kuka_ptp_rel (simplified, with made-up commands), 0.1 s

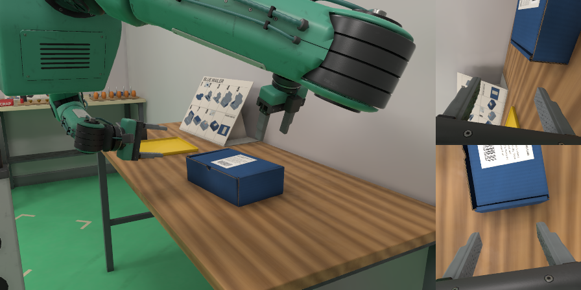R joints 54 55 -66 118 78 -73 -36, 498 -184 202, 6 38 -92, 100 4 8, 70. L joints 18 40 -97 129 -64 -97 4, 346 134 132, 98 5 -21, -21 0 -98, 70. Torso joints 756. Base. Camera -101 -846 392, 54 81 -25, 83 -55 0

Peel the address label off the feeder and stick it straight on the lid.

END
